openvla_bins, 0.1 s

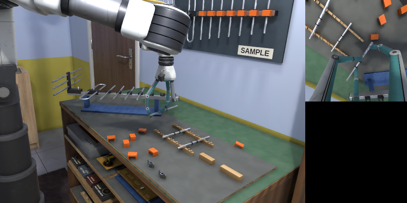R 48 50 1027, -2 95 32, -71 -24 66, 73, tips 0 16 188, 49 28 200, -48 28 200. Base. Camera 453, 2 -95 -32

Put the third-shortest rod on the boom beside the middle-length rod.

127 116 139 129 115 123 86 128 128 128 128 128 128 128 128 128 128 128 128
